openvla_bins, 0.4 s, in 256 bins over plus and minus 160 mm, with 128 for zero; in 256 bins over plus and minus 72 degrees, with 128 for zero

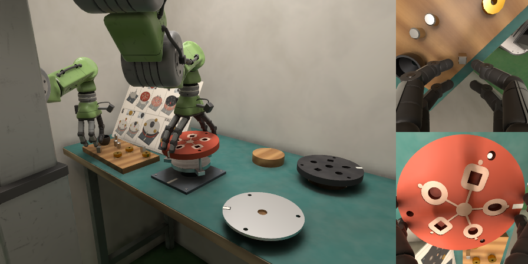R -23 32 877, 2 95 32, -69 24 -68, 126, tips 19 -91 134, 18 92 135, -18 89 137, -18 -91 136. L -385 33 1040, 2 95 30, -5 30 -95, 26, tips 18 21 147, 18 -21 147, -18 -21 147, -18 21 147. Base. Camera 406, -2 -95 -30

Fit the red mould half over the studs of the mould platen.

127 140 131 127 127 130 255 128 136 133 128 114 134 128 119 131 128 135 130 128 128 128 128 128 128 52 128 128 128 128 128 128 128 128 128 128 128 128 128 128 128
